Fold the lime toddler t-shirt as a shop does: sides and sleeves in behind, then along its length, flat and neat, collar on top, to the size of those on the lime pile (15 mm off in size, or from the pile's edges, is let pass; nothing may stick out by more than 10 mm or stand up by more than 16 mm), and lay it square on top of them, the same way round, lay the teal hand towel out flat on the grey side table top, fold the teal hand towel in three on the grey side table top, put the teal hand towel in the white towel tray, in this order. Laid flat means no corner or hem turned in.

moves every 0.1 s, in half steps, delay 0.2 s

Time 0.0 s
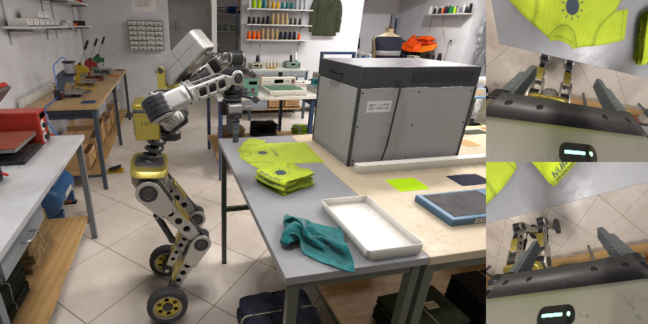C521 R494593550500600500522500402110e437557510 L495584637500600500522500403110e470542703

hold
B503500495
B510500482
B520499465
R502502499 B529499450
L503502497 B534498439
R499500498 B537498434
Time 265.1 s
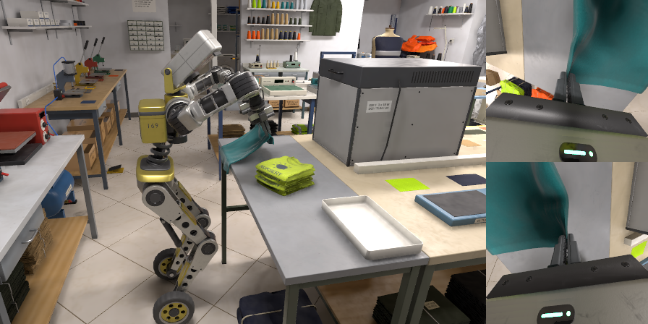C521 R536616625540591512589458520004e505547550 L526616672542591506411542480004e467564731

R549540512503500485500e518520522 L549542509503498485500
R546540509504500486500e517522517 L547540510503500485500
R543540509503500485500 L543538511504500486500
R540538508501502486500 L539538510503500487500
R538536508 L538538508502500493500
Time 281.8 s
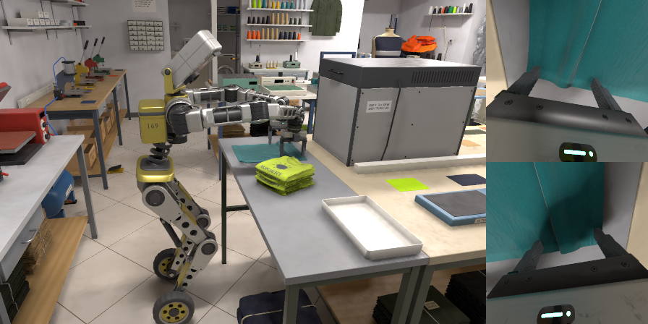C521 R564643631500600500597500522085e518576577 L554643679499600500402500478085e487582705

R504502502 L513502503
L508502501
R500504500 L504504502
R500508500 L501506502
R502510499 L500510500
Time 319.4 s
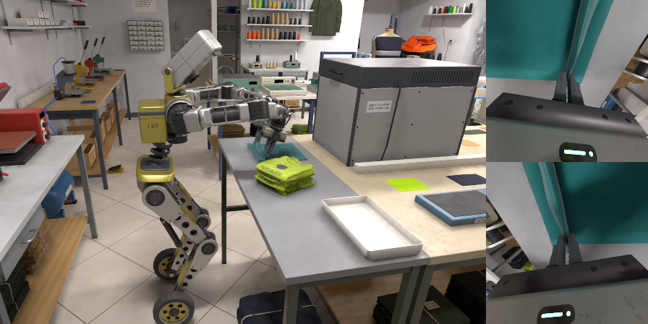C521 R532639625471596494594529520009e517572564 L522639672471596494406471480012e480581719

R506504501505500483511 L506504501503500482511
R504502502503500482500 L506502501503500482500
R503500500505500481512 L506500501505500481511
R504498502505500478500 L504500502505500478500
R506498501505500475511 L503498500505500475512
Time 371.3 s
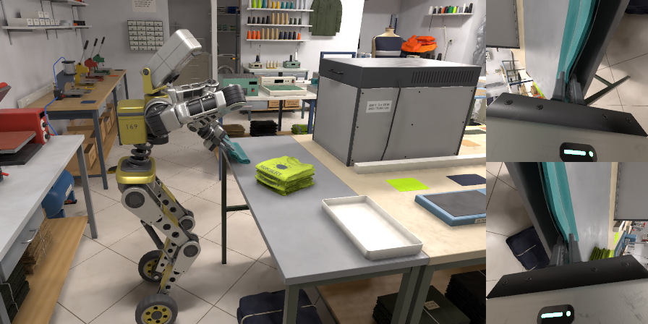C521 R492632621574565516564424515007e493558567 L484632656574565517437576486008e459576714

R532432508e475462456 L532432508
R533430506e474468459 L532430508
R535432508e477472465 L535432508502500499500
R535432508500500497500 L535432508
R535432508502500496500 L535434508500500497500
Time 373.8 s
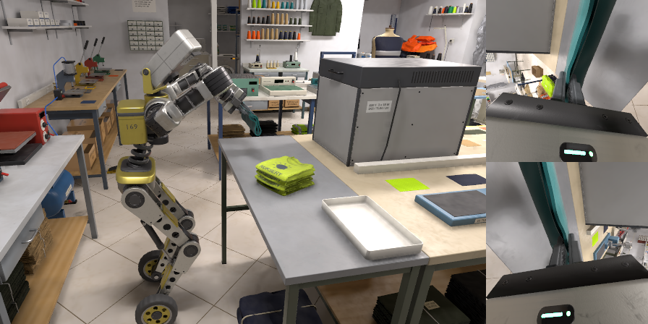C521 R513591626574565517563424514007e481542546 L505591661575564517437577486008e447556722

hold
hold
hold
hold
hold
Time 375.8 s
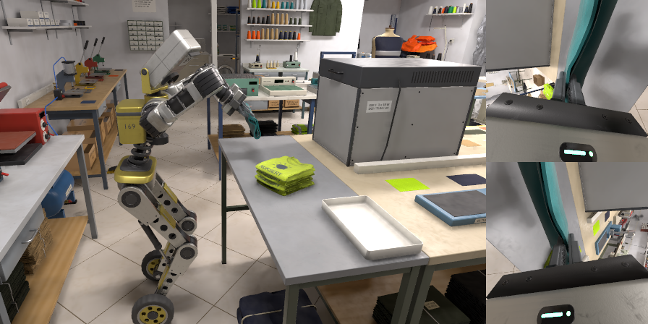C521 R514591612576565508564424507007e472542537 L510591648576564508436577493008e459556715

R500500497500502500500 B500500439
B500500435
B500500431
B500500427
B500500424
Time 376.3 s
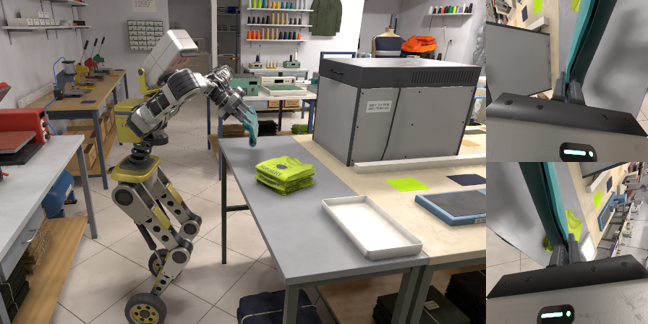C521 R509591584576565489564424491007e448542520 L514591620576564490436577509008e483556695

B500500421
B500500419
L499498498 B500500418
B500500417
L500500500 B500500416
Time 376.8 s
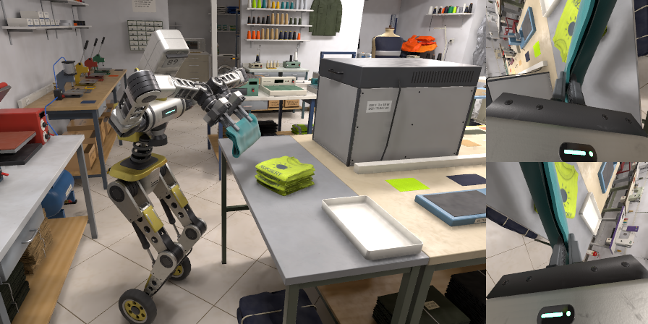C521 R494591553569565467558424473007e416542509 L509591585569564468442577527008e502556666

L500500500500502500500 B500500416
B500500416
B500500418
B500500420
B500500422
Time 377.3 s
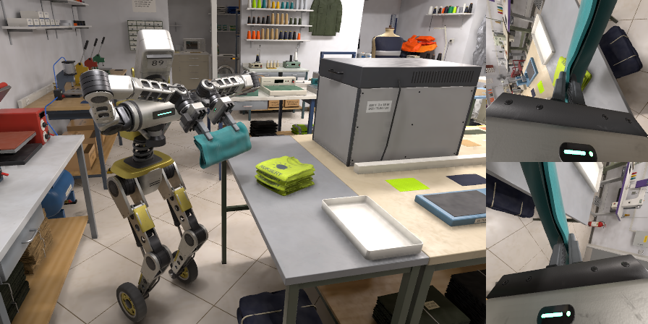C521 R472591528557565449548424457007e388542508 L495591555557564449452576543008e511556638

B500500424
B500500427
B500500431
B500500436
L501500502 B500500441
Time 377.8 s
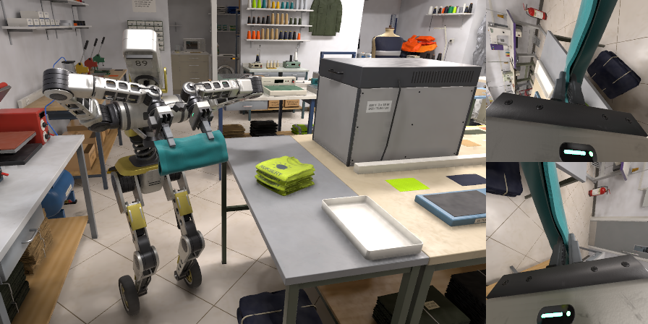C521 R442591510539565435534424445007e357542516 L473591529540564435467576555007e512556604

B500500446
B500500451
B500500456
B500500462
R503500500 B500500469
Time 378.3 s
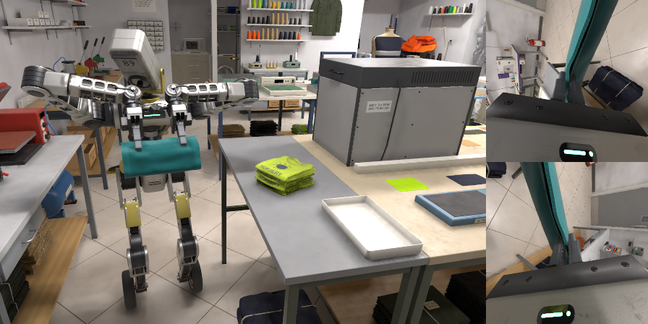C521 R416591503523565427520424439007e333542529 L450591514523564427481577561007e505556576

B500500475
L503500500 B500500482
B500500488
L501500502500500500500
B503500499
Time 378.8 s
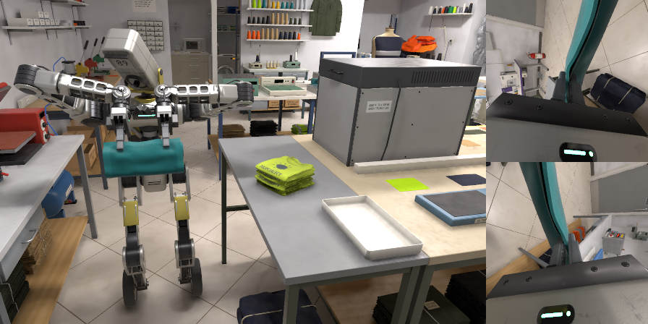C521 R405591501515565425514424437007e326541535 L440591509516564425487577563007e501556567

B508500501
B515500500
B522500500
B529500500
R502500499 B534500500
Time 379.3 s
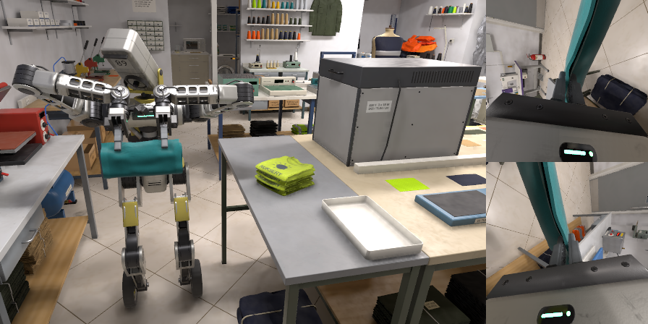C521 R405591497515564425513424437007e327541529 L440591505515564425487577563007e503556561

B540500499
B545500499
B550500500
B554500500
B559500499
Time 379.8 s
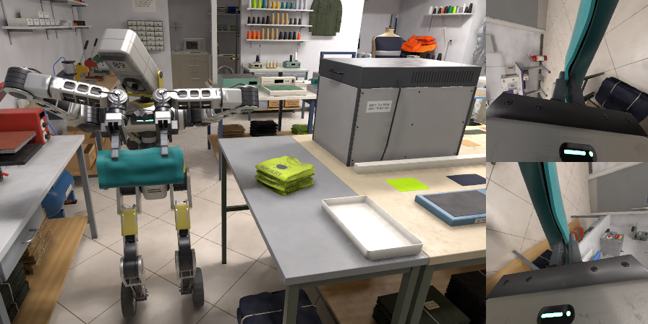C521 R410591476515565425513424437007e332541507 L445591484515564425487577563007e508556539

B563500499
B566500500
B568500500
B570500500
B571500499
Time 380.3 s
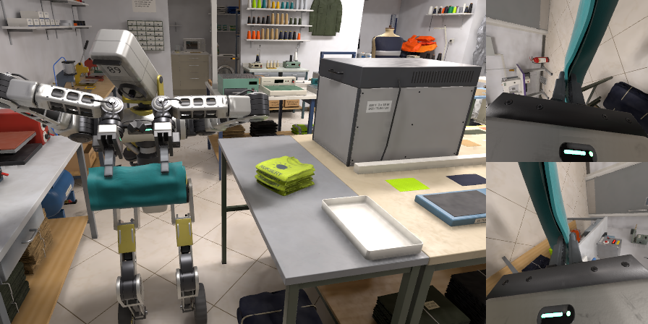C521 R418591443515565425513424437007e340541474 L453591451515564425487577563007e516556505

B572500499
B572500499
B572500500
B571500500
B570500500
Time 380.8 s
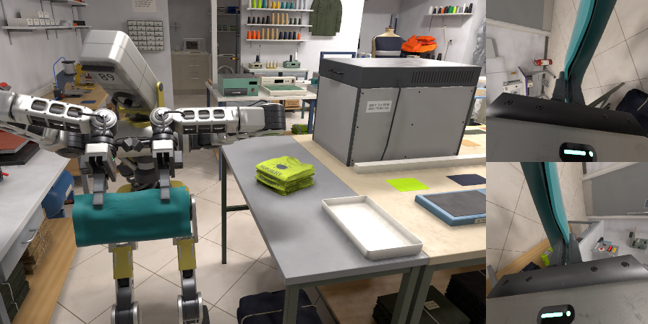C521 R425591409515565425513424437007e347541443 L460591416515564425487577563007e522556474

L500500500 B568500499
B565500499
B561500500
B558500500
B554500500
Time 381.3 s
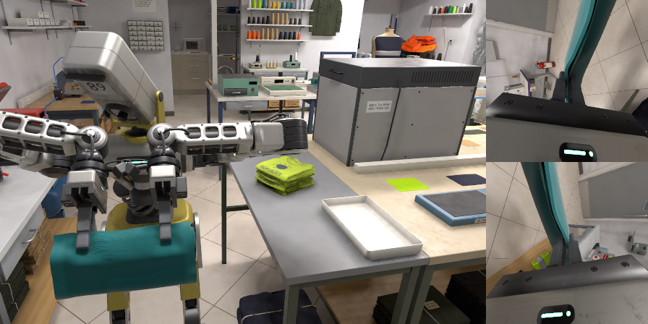C521 R434591369515565425513424437007e356541400 L469591376515564425487576563007e532556430

B549500499
B543500499
B538500500
B533500500
B527500500
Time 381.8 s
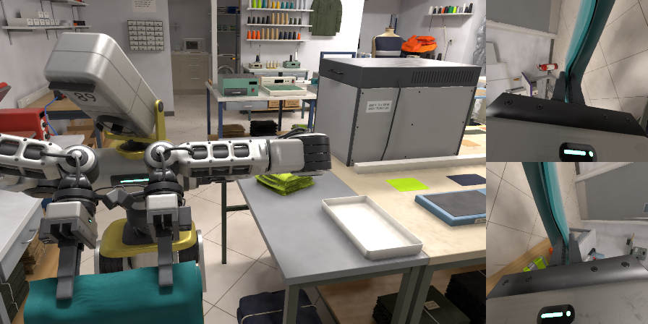C521 R439591344514565425513424437007e361541379 L475591351515564425487576563007e537557409

B520500500
B513500500
B507500500
B502500501
B500500506
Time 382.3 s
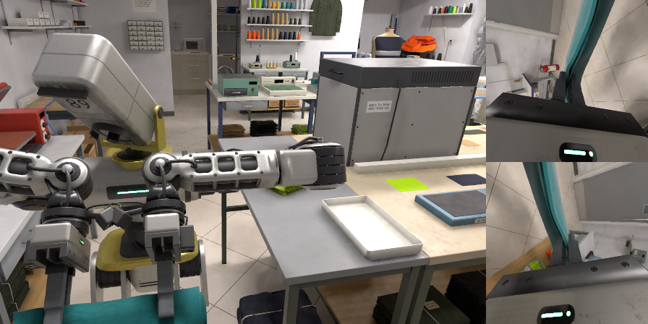C521 R442591331514565425513424437007e364541365 L478591338515564425487576563007e540557395

B500500513
B500500520
B500500526
L501500502 B500500532
B500500539
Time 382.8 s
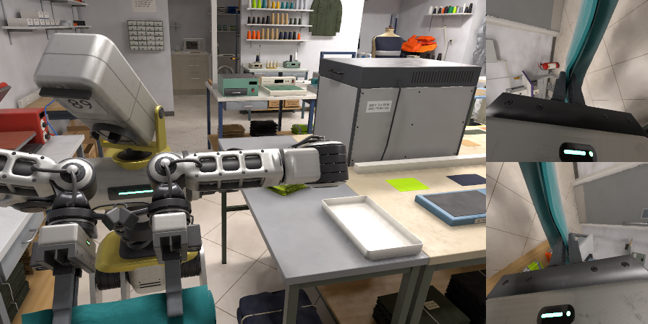C521 R447591331517565426515424437007e367541362 L481591340517564425485577563007e542556399

R502500499500498500500 B500500545
L503500500500498500500 B500500551
R501500502 B500500556
R501500502 B500500560
B500500565
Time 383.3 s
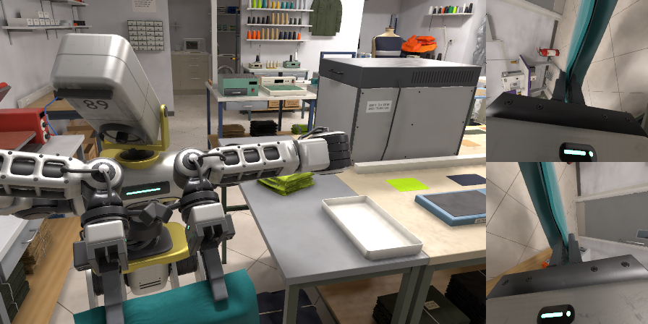C521 R464591334529565429525424440007e381542353 L498591348529564429475577559007e548557416

B500500569
B500500573
B500500576
B500500579
B500500581
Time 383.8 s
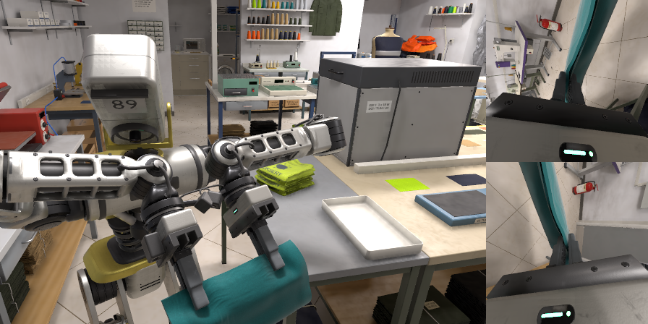C521 R495591346547565440540424450007e412542340 L523591369548564440460577550008e552557452

B500500582
B500500583
B500500584
R501500502 B500500584
B500500584
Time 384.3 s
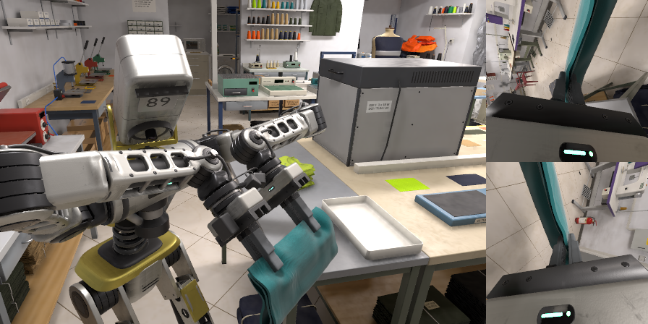C521 R523591369564565458554424464007e447541338 L543591399564564458446577535008e545557487

B500500582
B500500581
B500500579
B500500576
B500500572
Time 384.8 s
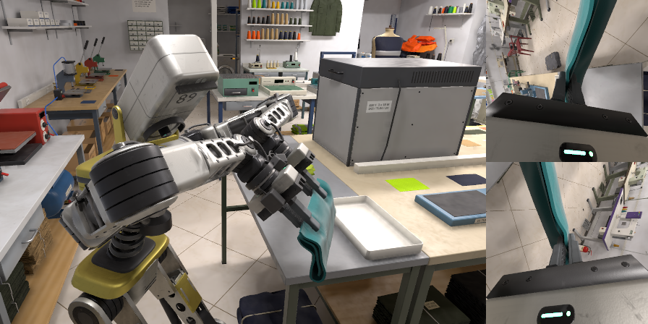C521 R541591397573565477562424481007e474541344 L552591431573564477439577519008e531557513

R499500498 B500500569
B500500565
B500500560
B500500555
B500500550
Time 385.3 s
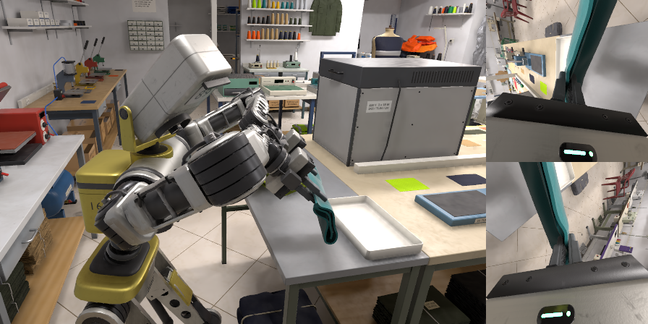C521 R551591427576565498565424498007e500542358 L552591463577564498436577502008e510557536

B500500545
B500500539
R499500498 Le497492497 B500500533
L500500497 B500500526
R500498497 B500500519
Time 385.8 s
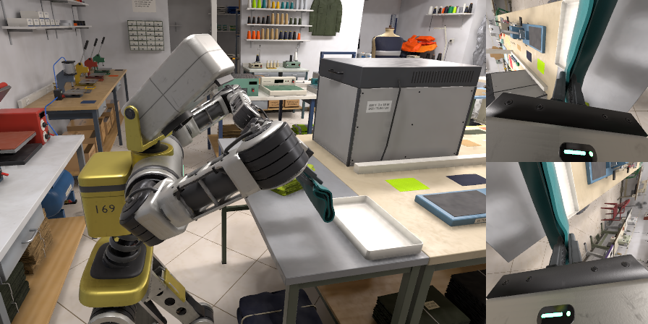C521 R553591448575565512564424510007e515542371 L547591484576564512437577490008e492557548

B500500513
hold
hold
hold
hold
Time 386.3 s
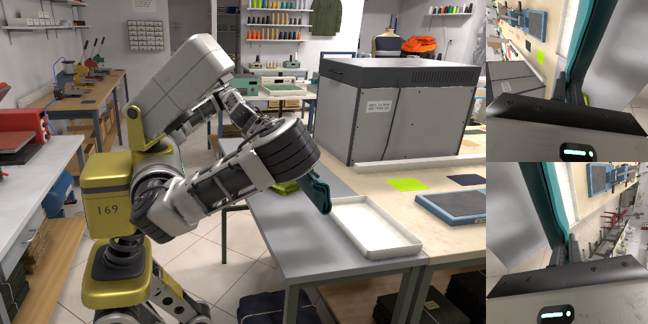C521 R552591455574565517563424514007e520542376 L544591491575564517437577486008e485555551

hold
R524504504499500498500 L524502504
R548506508500500497500 L549506509500500497500
R560510510502500496500 L560510510499500496500
R557510510 L559508509501500494500
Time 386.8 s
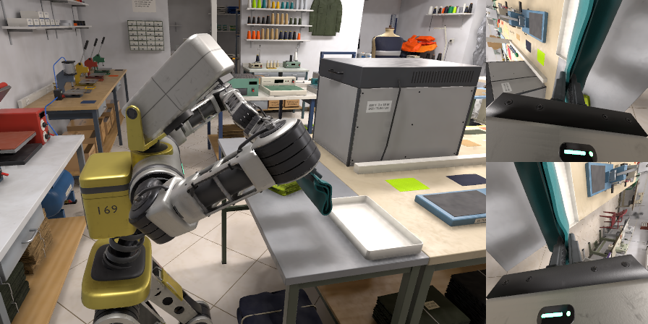C521 R556591456575564517562423514007e520542376 L548591491575564517437577486008e486556551

R554510510499498496500 L557510510
R556510509501498494500e510512510 L557512510501500494500
R557512510501500494500 L556512509
R557512510 L556512509499500496500
R556516509500500497500 L556514511500500497500
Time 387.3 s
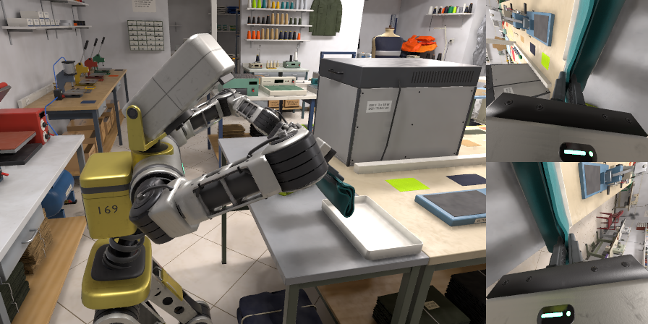C521 R573594459578561517559421513007e525547379 L565594494577561518441579487008e490561549

R556514509501498494500 L557514510502500496500e513508487
R556514509 L558514507
R559516509502500496500 L559514509499500496500
R563518511e512518521 L562518509499500496500
R564520509e512518524 L563520511
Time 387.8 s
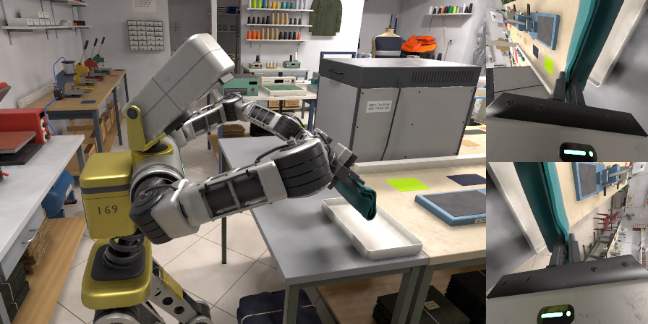C521 R587598461579559518557419513007e528552382 L579598496579559518442581487008e494564545

R563520508500500497500e513522523 L563520511500500497500
R560522508e513526523 L562522509500500497500
R556524509500500497500e513526525 L556524509
R552524510500500497500e510524525 L550524508500500497500
R543524509 L545524507
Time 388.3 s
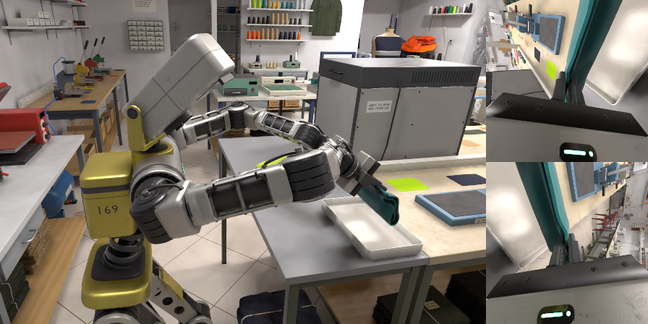C521 R604604464580558518556418513007e532558388 L597604499580558518444582487008e499569539

R536528507500498497500 L536528507500500497500
R532530508 L531530506
R528532506 L528534506
R521534504 L522534505
R515532503 L515530503
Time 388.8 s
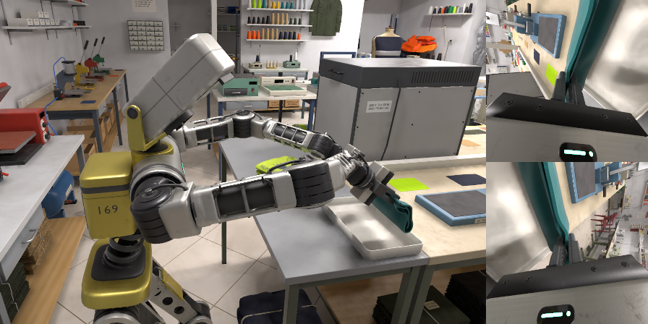C521 R615612466581556519555417513007e534565394 L607612501581556518445583488008e503575533

R507518502 L506518501
hold
hold
hold
hold
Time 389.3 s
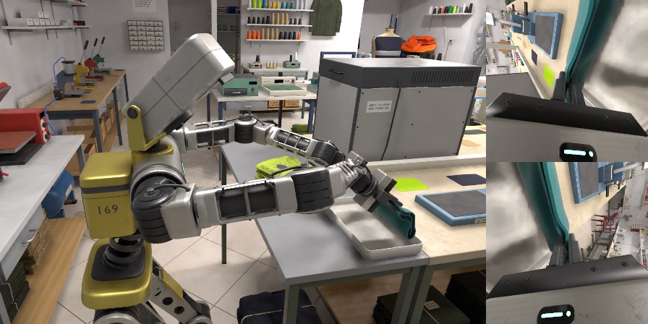C521 R618617466581556518555417513007e535570397 L610617501581556518445583488008e505579530

hold
hold
L501500502
hold
hold
hold
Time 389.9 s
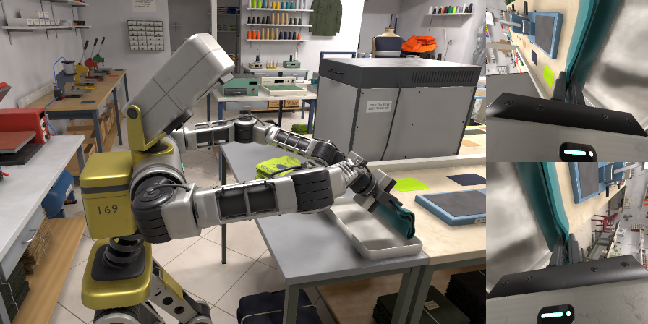C521 R618617466581556519555417513007e535570397 L610617502581556518445583488008e505579530

hold
hold
hold
hold
hold
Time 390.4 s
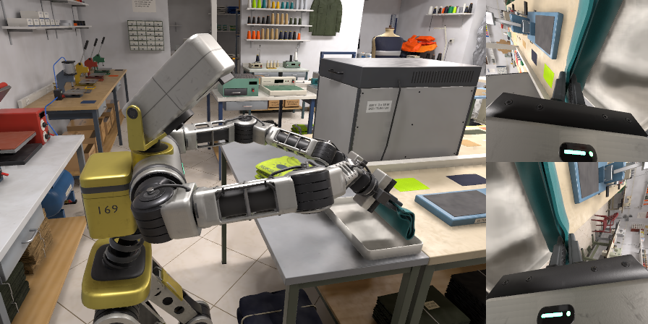C521 R618617466581556519555417513007e535570397 L610617501581556518445583488008e505579530

hold
R496510498 L496512498
R493522498 L493522498
R490526498 L490526498
R487522497 L487520497
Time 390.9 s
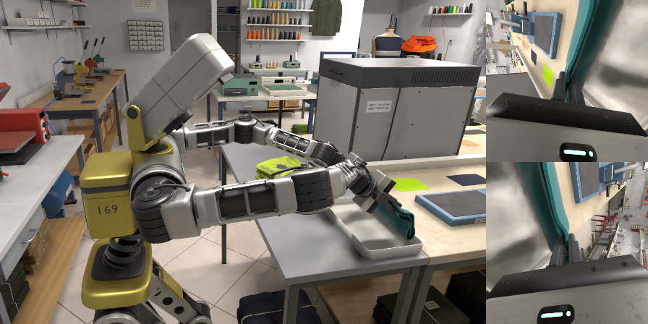C521 R617618466581556519555417513007e535570397 L609619501581556518445583488008e505580530

R483516495e499496493 L482516497
R479512494500502500500 L480512498
R478510495 L479512496498500501500
R475514495500500503500 L476514496500500503500
R475516495498500507500 L475516495499498506500e495496509
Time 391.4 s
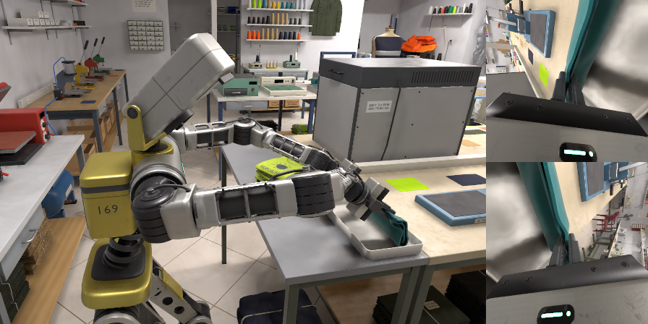C521 R612624465581556518555417512007e536571394 L604624500581557518445582487008e504582534

R478516495496500508500 L478518495499498508500e497496505
R481520495496500508500 L479518494498500510500e497500505
R481524495498500510500 L481522495498500510500e497502505
R482524497499500511500e499502498 L482522497498500510500e500502503
R485520497497498513500e499500498 L483520495496500511500
